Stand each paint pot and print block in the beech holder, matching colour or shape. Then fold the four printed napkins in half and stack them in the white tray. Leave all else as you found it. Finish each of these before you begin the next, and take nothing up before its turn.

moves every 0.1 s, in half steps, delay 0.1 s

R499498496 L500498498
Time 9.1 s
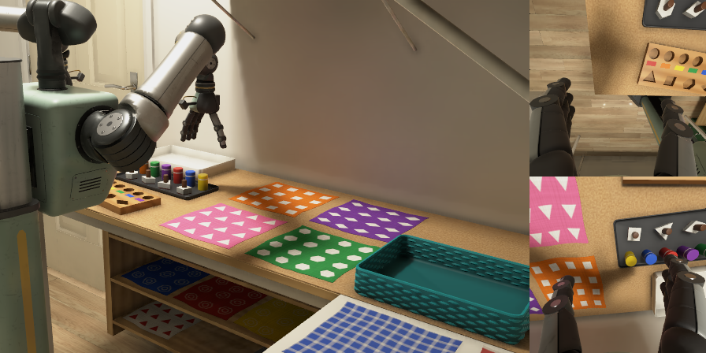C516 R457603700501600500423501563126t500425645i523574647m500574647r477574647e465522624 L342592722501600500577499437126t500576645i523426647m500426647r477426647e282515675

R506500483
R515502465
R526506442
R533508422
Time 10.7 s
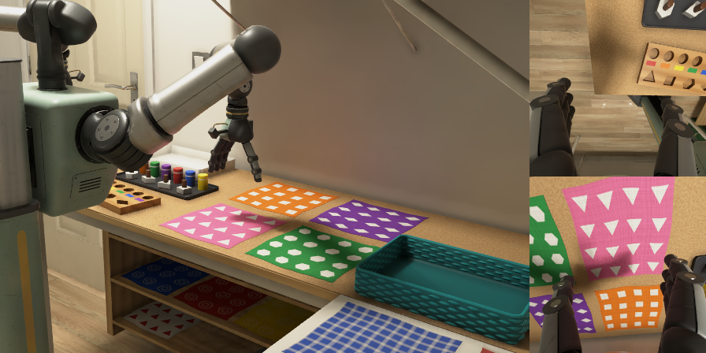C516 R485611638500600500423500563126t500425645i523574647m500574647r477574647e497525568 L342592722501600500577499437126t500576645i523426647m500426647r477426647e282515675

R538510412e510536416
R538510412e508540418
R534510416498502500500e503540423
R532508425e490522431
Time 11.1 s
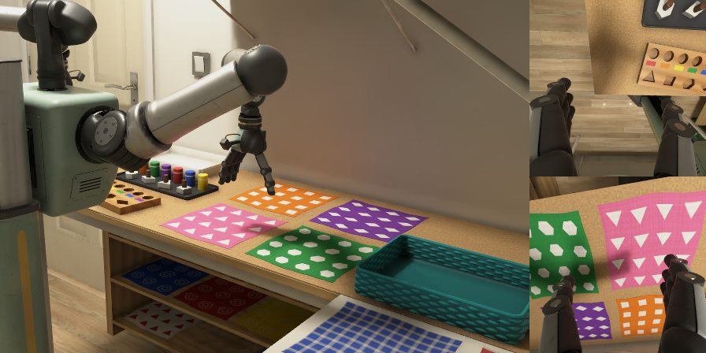C516 R494614619500600501423500564126t500425645i523574647m500574647r477574647e499534548 L342592722501600500577499437126t500576645i523426647m500426647r477426647e282515675

R526508440e484508446
R518504457e487502464
R508502475e491500481
Re497498494
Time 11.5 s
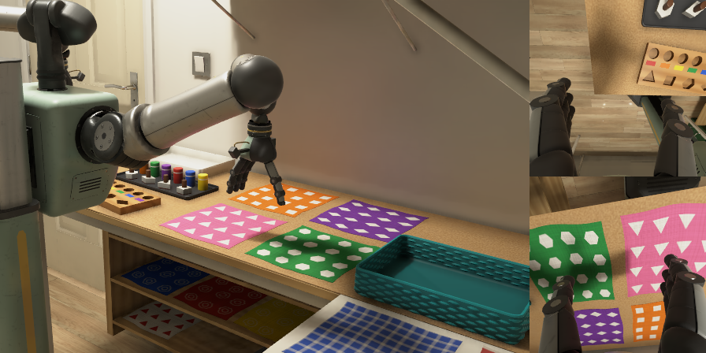C516 R499615607500600500423500564126t500425645i523574647m500574647r477574647e497538535 L342592722501600500577499437126t500576645i523426647m500426647r477426647e282515675

R500500498500500500500
hold
hold
R498494498 L498496498
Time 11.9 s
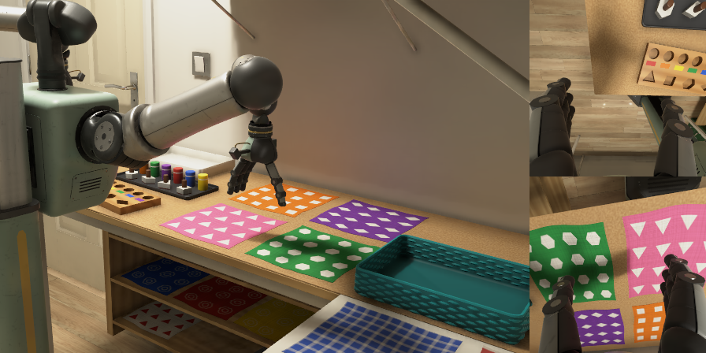C516 R499616607500600500423500564126t500425645i523574647m500574647r477574647e497538534 L342592722501600500577500437126t500576645i523426647m500426647r477426647e282515675

R498486498e498484502 L498488498e500488502
R498476498e498472502 L498476498e500476502
R498466498e501464504 L498466498e500466502
R500458498e501460504 L498458498e502460502
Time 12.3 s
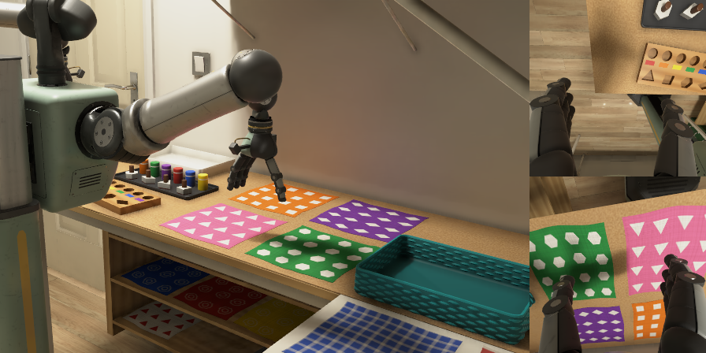C516 R499612607500600500423500564126t500425645i523574647m500574647r477574647e496535534 L342589722501600500577500437126t500576645i523426647m500426647r477426647e282512675

R500450500e498454502 L500450498e504454497
R498448500e498454502 L500448498e506454497
R498452498e500458502 L498454498e504456499
R500458498e500458502 L498458498e502458502
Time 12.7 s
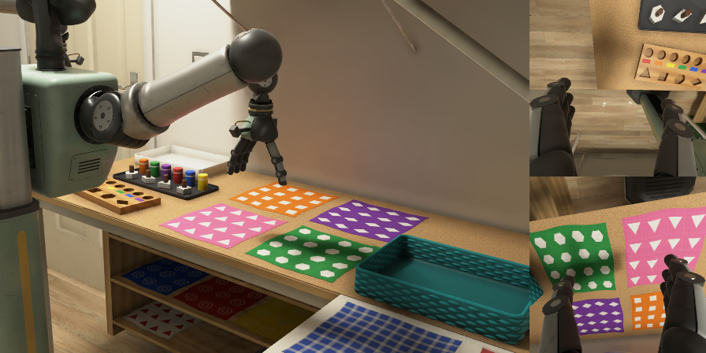C516 R499601607500600500423500564126t500425645i523574647m500574647r477574647e496526534 L342578722501600500577500437126t500576645i523426647m500426647r477426647e283503674

R500460498e500458502 L498460498e500460502
R500458498e500458502 L500458498e502460502
R498460498e500460502 L500460498e502460502
R498464498e503462504 L498464498e500462502
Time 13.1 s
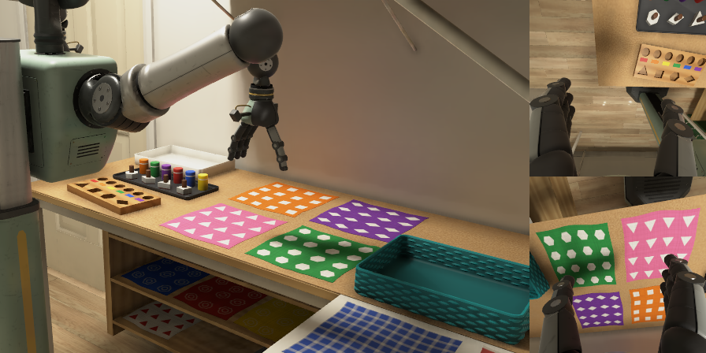C516 R499592607500600500423500564126t500425645i523574647m500574647r477574647e496516534 L342569722501600500577499437126t500576645i523426647m500426647r477426647e283493674

R498460498e503460504 L498462498e500460502
R500458498e500458502 L498458500e500458502
R500458498e500458502 L498456498e502458502
R498458498e500458502 L498458498e502458502
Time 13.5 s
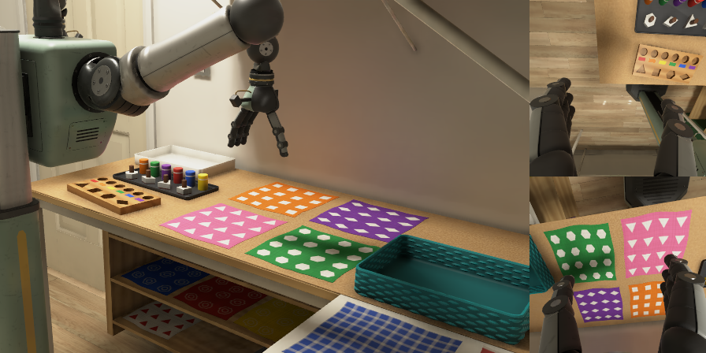C516 R499584607500600500423500564126t500425645i523574647m500574647r477574647e496508534 L342560722501600500577500437126t500576645i523426647m500426647r477426647e282485674

R498456498e500458502 L500458498e502458502
R498458498e500458502 L500458498e502460502
R500460498e500458502 L498458498e500460502
R500460498e501458504 L498460498e500460502
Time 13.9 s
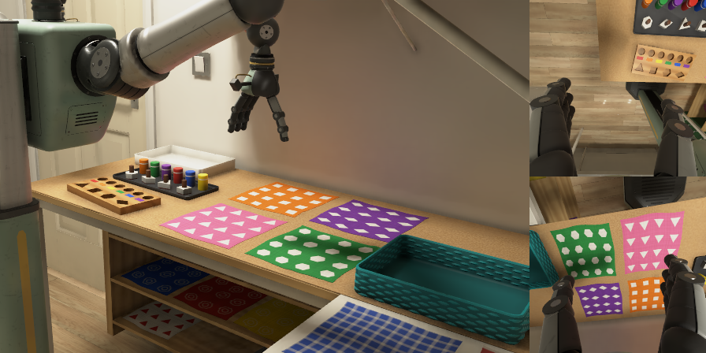C516 R499574607500600500423500564126t500425645i523574647m500574647r477574647e496499534 L342551722501600500577500437126t500576645i523426647m500426647r477426647e283475674

R498458498e501458504 L498460498e500460502
R498464498e503460504 L498466498e501462504
R498476498e505468503 L498476498e499468506
R498488498 L500486498e499482506
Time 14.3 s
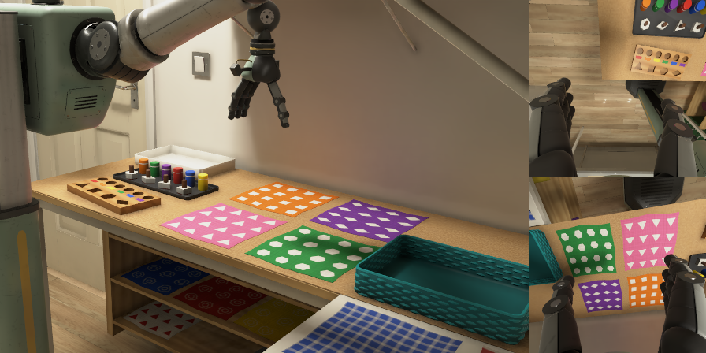C516 R499566607500600500423500564126t500425645i523574647m500574647r477574647e496490534 L342543722501600500577500437126t500576645i523426647m500426647r477426647e282467675

hold
hold
R500496498
hold
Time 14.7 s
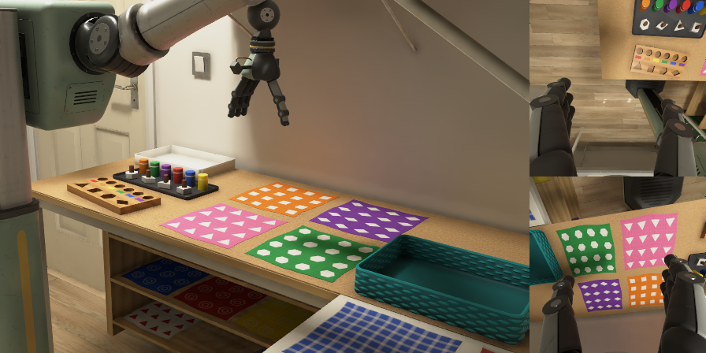C516 R499566607500600500423500564126t500425645i523574647m500574647r477574647e497488534 L342543722501600500577499437126t500576645i523426647m500426647r477426647e282465676

hold
Li500498499r500498499
Li500491496r500491496
Li500483491r500483491
Li500481489r500481489
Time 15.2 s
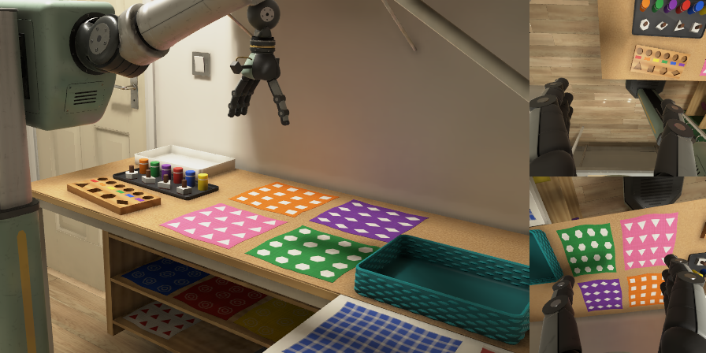C516 R499566607500600500423500564126t500425645i523574647m500574647r477574647e497488534 L342542722501600500577499437126t500576645i523421644m500426647r477421644e282465675

Li500481487r500481487
R498498498 Li500486490r500486490
Li500492494r500492494
hold
